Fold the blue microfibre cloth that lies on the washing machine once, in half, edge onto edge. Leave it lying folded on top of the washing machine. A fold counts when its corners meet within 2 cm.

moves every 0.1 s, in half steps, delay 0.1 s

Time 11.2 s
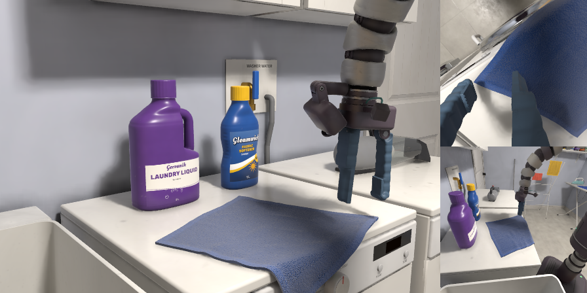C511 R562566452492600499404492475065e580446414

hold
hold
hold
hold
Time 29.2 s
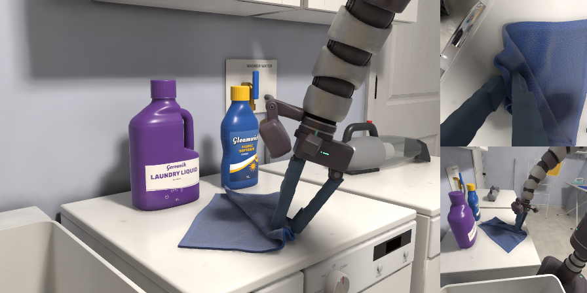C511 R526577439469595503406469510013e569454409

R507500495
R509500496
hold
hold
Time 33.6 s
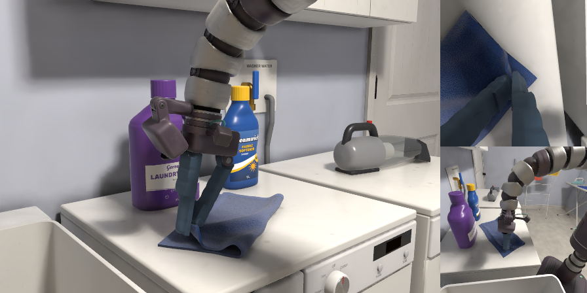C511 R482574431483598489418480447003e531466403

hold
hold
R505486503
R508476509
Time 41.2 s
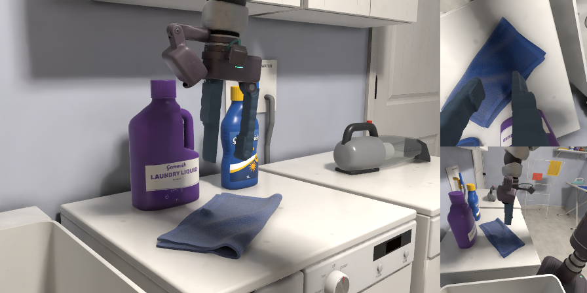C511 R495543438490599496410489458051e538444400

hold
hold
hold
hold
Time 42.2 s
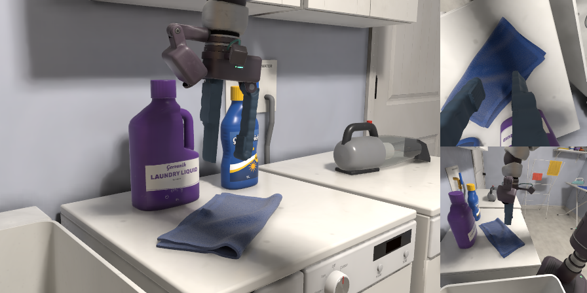C511 R495543438490599496410489458051e538444400

done
